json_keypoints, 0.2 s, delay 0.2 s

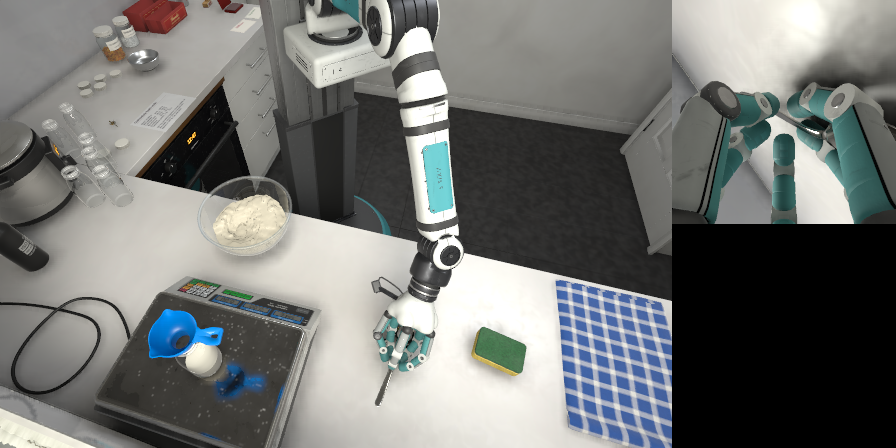R 772 -245 23, 40 -58 -71, 66 72 -22, 23, tips 0 -19 146, 18 -7 146, 10 16 146, -12 16 147, -18 -6 146. Camera 892 -435 767, -53 27 -81, 47 88 -2
{"arm": {"points": [723.8, -174.8, 107.8, 757.4, -260.2, 27.6, 785.7, -229.4, 18.2], "thumb": [0.0, -19.3, 146.1], "index": [17.6, -6.5, 145.9], "middle": [10.4, 15.6, 145.8], "ring": [-11.9, 16.4, 146.6], "little": [-17.9, -5.8, 146.3]}}

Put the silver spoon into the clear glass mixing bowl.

{"arm": {"points": [723.6, -174.7, 106.7, 764.7, -251.9, 23.8, 777.9, -237.5, 19.4], "thumb": [0.0, -2.0, 136.3], "index": [-5.2, 2.2, 131.2], "middle": [-3.3, -4.7, 131.1], "ring": [3.5, -4.3, 131.1], "little": [7.0, 2.1, 131.1]}}
